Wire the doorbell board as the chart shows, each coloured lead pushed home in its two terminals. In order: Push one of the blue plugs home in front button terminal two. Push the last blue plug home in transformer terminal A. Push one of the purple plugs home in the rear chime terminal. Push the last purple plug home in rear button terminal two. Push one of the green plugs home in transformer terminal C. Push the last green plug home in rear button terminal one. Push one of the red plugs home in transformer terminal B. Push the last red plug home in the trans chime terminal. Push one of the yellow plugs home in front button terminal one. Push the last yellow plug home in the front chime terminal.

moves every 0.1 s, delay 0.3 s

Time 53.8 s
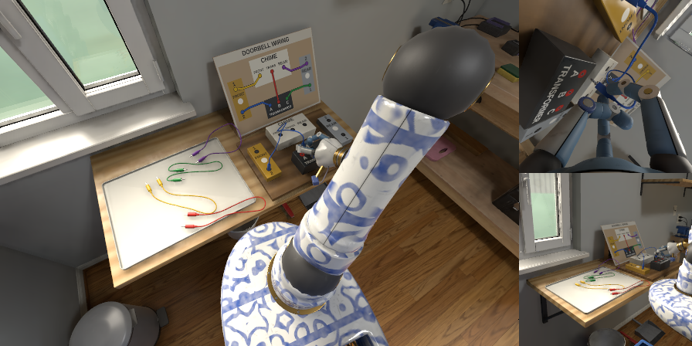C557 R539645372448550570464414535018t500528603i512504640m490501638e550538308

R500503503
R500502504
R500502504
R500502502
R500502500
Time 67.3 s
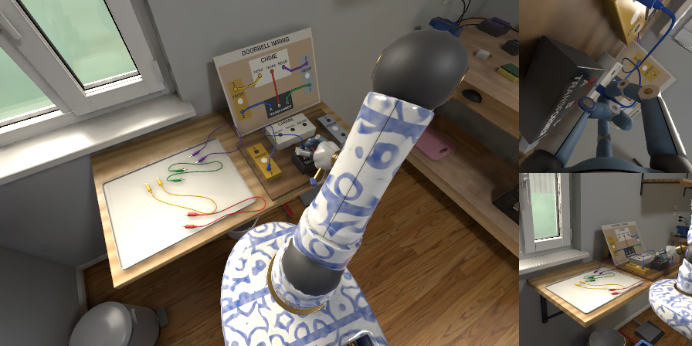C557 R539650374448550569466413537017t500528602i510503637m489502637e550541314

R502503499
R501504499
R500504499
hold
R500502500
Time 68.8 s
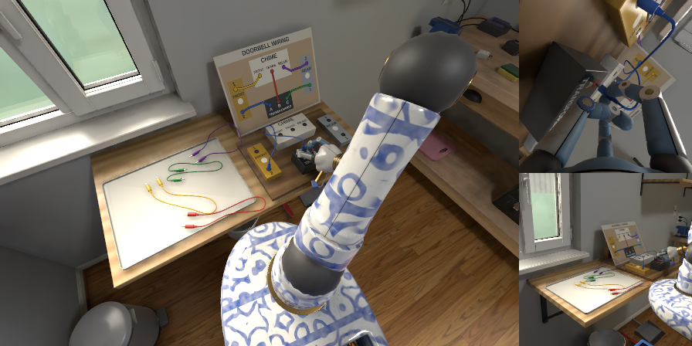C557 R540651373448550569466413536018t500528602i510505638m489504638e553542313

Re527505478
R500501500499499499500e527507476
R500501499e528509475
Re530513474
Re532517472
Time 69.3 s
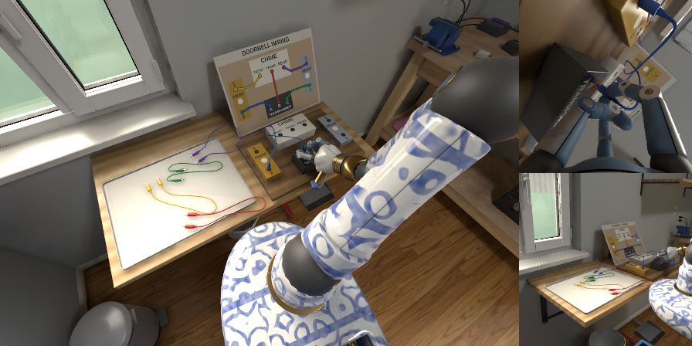C557 R539651373448550569466413537018t500528602i511504638m490504638e570544299

Re533521471
R500501500e534526469
Re534532468
R500501499e533536469
Re529537472
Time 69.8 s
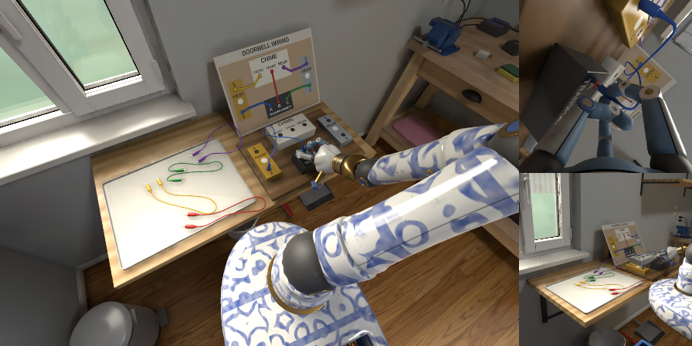C557 R540651373448550569466414537018t500528602i511505638m490505638e586553284

Re524535476
Re516529483
Re511522488
Re507515492
Re505511495
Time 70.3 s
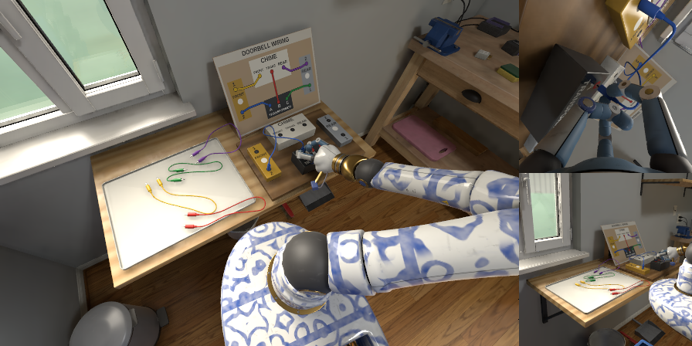C557 R540651373448550569466414537018t500528602i511504638m490505638e600570271

hold
R501502500502500501500
R501502500504500502500
R501502500499500501500e502503500
R500501501494500500500e492480512
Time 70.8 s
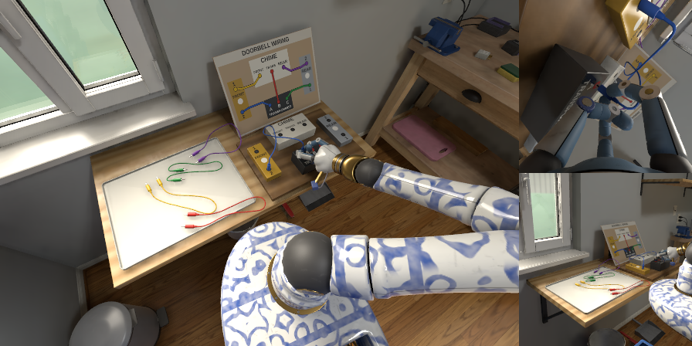C557 R540651373448550569466413536018t500528602i511504638m490505638e603577267

hold
R500502500499500500500
R500503498507500501500
R500503497513500501500
R501502497510500501500
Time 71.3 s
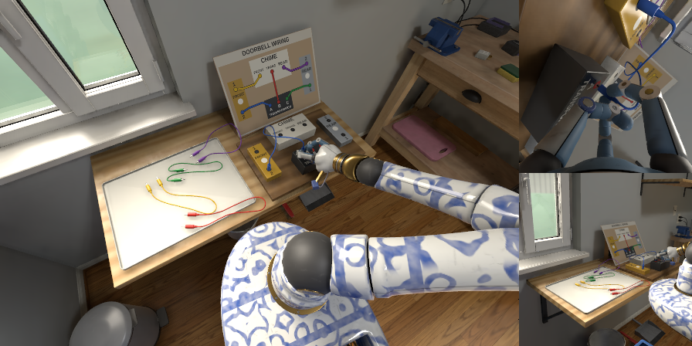C557 R540651373447550568467414538018t500528602i511505638m490505638e602574269

hold
R499501501496500500500
R499500501493500499500
R499501502495500499500
R500501501
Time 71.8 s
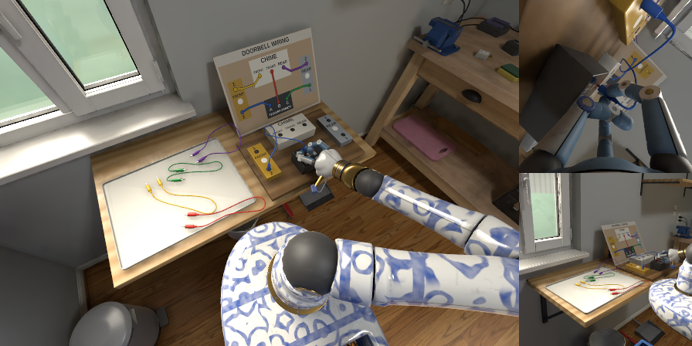C557 R540651372446541574468409527018t500528602i511505638m490505638e606587262

R500501500499500500500
R500501500
hold
hold
R501502500498500503500
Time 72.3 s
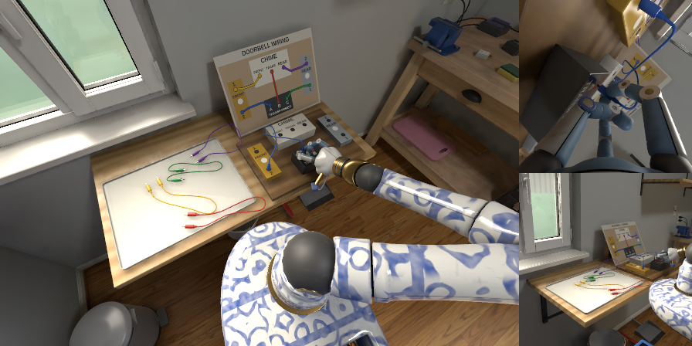C557 R540651373447546571468411533018t500528602i511505638m490505638e605582265

R501502501497500505500
R501502502494500503500
R500501502492500500500
hold
R500502500499500500500
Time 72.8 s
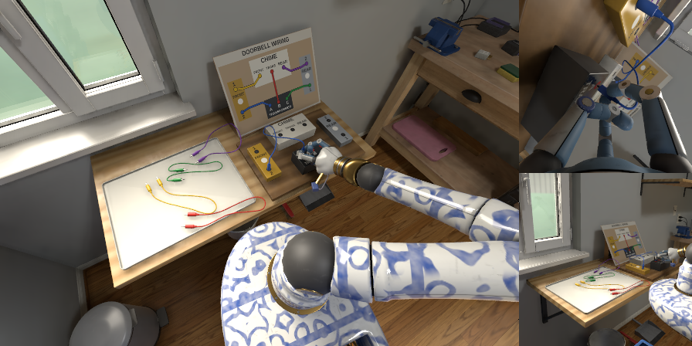C557 R540651373445545570471411535018t500528602i511505638m490505638e603578267

R500503498507500501500
R500503497513500501500
R501502497510500501500
hold
R499501501497500500500
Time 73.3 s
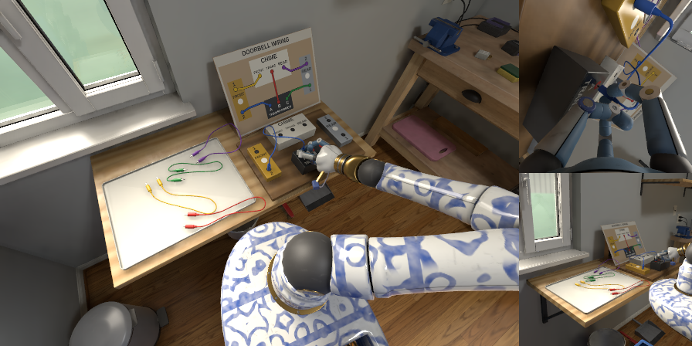C557 R540651373445544571472410534019t500528602i511505638m490505638e606585264

R500501502493500499500
R500501502494500499500
hold
hold
hold
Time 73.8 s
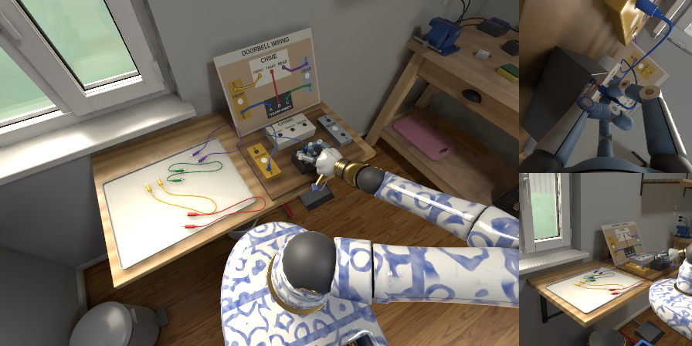C557 R540651373445544571471410534019t500528602i511505638m490505638e605581266

Rt500500499i504503500m496503500
Ri509506499m491505499
Ri508505498m492505498
R499500500i511507501m489507501
Rt500500501i513507506m487508506
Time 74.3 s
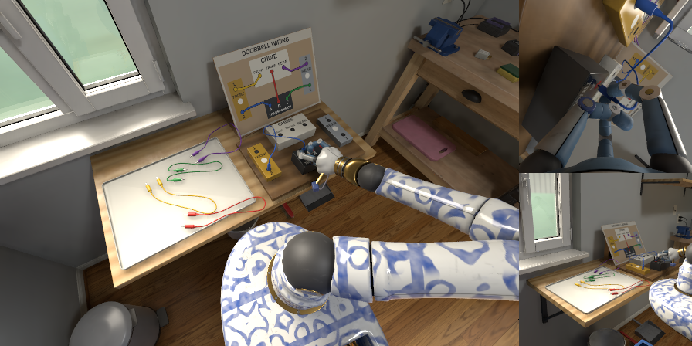C557 R540651373445545570472411535019t500528602i511505638m489505638e605581266

Ri505503505m494503505
Rt500500501i501501504m499501504
Ri499500504m501500504
Rm500500504
Ri501501503m499501503
